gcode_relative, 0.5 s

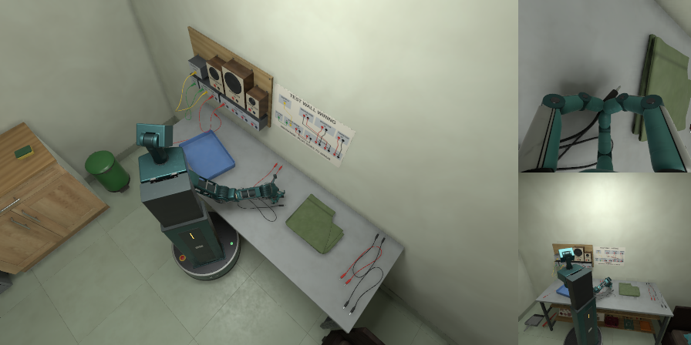R -55 -563 51, -13 -52 -84, -94 -20 27, 2, tips 0 -11 136, 6 3 134, -10 6 136. Base. Camera -752 -225 1620, 50 -15 -86, -29 -96 0

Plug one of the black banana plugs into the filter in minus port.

G91 G1 X-20.5 Y24.8 Z106.4 A-15.6 B2.3 C-5.0 S0.0
M100 (thumb) 0.0 3.7 -1.6
M100 (index) -4.5 -2.4 -3.5
M100 (middle) 4.0 -1.8 -2.4
